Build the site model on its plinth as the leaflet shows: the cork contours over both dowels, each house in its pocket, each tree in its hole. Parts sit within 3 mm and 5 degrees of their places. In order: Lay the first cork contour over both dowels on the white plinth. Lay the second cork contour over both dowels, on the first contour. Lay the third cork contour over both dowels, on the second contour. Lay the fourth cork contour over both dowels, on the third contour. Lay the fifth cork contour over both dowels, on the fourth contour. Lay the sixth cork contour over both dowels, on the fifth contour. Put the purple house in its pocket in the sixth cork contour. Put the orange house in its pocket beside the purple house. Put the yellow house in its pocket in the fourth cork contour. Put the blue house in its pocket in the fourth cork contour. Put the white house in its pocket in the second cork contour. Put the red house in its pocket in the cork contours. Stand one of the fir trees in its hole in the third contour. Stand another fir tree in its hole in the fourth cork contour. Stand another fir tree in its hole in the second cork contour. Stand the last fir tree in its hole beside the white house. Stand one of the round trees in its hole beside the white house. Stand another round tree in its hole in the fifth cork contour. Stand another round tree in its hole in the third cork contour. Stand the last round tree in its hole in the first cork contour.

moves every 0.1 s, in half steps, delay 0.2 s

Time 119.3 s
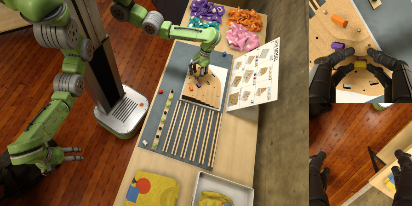C564 R408698279500600500591500541126t518426647i518574647m482574647r482426647e415662351 L567725409490598480438510578022t519519646i518481647m482480647r482520647e501669449

hold
hold
L499502502
L499506504497498501500
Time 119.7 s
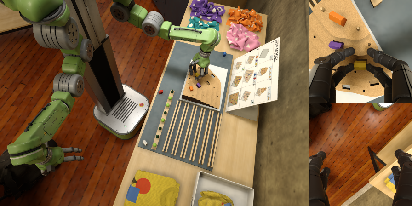C564 R408698279500600500591500541126t518426647i518574647m482574647r482426647e415662351 L567726409491598480438510578022t519519646i518481647m482480647r482519647e501669449

L499506504m500504498
L497506503r500496498
L495502502
L493500502
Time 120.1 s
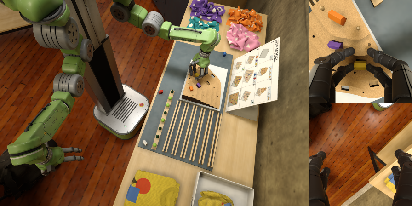C564 R408698279500600500591500541126t518426647i518574647m482574647r482426647e415662351 L567727409490597479437510577022t519519646i518481647m482481646r482519647e501670450

L493500502
L493502502499500502500m500504499
L499502502499500508500
L505502504497500514500
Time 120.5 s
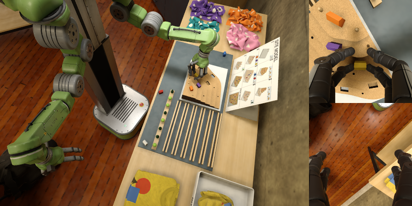C564 R408698279500600500591500541126t518426647i518574647m482574647r482426647e415662351 L566727409490597479437510577022t519519646i518481647m482480646r482519646e500670450

L508504503497498516500r500496499
L508504503497498516500
L507502505497500514500m500504500
L505502504498500512500r500496500
